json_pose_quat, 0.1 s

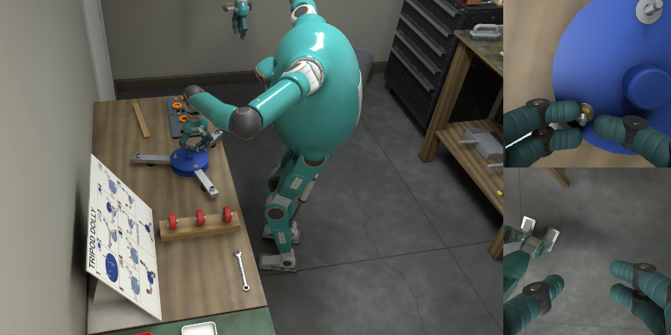R 307 -310 210, 0 0 -100, 47 -88 0, 40, tips 0 -29 145, 12 28 146, -12 28 146. L 373 319 36, -1 0 -100, 83 56 -1, 9, tips 0 14 130, 12 -14 131, -12 -11 130. Base. Camera 47 1694 1187, 6 -75 -66, -99 -13 5
{"right": {"position": [0.307, -0.310, 0.210], "rotation": [0.002, -0.970, -0.242, -0.001], "gripper": 0.040, "thumb": [0.000, -0.029, 0.145], "index": [0.012, 0.028, 0.146], "middle": [-0.012, 0.028, 0.146]}, "left": {"position": [0.373, 0.319, 0.036], "rotation": [0.004, -0.467, -0.884, 0.004], "gripper": 0.009, "thumb": [0.000, 0.014, 0.130], "index": [0.012, -0.014, 0.131], "middle": [-0.012, -0.011, 0.130]}, "base": [0.000, 0.000, 0.000]}

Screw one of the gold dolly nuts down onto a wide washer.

{"right": {"gripper": 0.039, "index": [0.012, 0.027, 0.146]}, "left": {"position": [0.374, 0.319, 0.036], "rotation": [0.007, -0.379, -0.926, 0.003], "thumb": [0.000, 0.013, 0.130], "index": [0.012, -0.013, 0.131], "middle": [-0.012, -0.012, 0.130]}}
